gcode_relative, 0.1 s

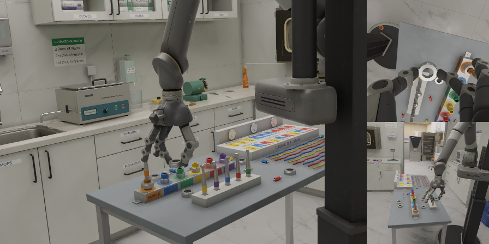R 309 352 993, 0 1 -100, 83 56 0, 35, tips 0 -31 175, 30 99 175, 0 28 177, -30 102 173. Base. Camera -856 693 1338, 94 -30 -19, -31 -95 -6

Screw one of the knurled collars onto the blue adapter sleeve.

G91 G1 X20.7 Y-1.5 Z10.3 A0.0 B0.0 C0.0 S20.5
M100 (thumb) 0.0 -1.0 1.0
M100 (index) 0.0 -2.0 0.9
M100 (ring) 0.0 -3.3 1.4
